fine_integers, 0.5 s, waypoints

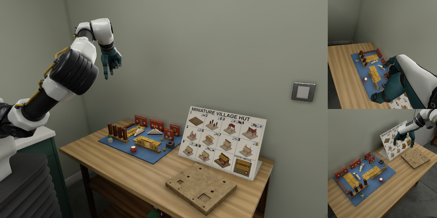R 340 -395 511, 1 7 -100, 100 9 1, 55, tips 15 -1 124, 15 94 125, 6 43 75, -10 40 66, -21 39 59. Base. Camera -579 -760 665, 94 12 -33, 11 -99 -5
33955,-39463,51093,-20845,-22906,-873,5458,1526,-93,12428,1532,9403,12509,632,4328,7453,-966,4017,6607,-2094,3918,5944,0,0,0

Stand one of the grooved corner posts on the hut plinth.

40020,-43059,44574,-14590,-25794,-5394,2226,1519,2142,12435,1528,7020,12519,634,4327,7442,-953,4026,6564,-2065,3922,5921,0,-14,-1
